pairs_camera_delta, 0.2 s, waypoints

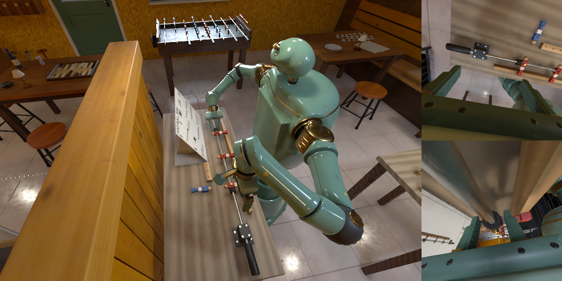R 32 -68 1242, 13 99 1, 99 -13 11, 44. L 101 172 645, 1 68 74, -17 -73 67, 110. Base. Camera 926, -1 -68 -74

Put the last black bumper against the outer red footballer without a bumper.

R: position x=+0 y=-2 z=-1 rotation rx=+0.1 ry=+0.0 rz=+0.1 | L: position x=+0 y=+0 z=+0 | base forward=+0 left=+0 turn_left=+0.0
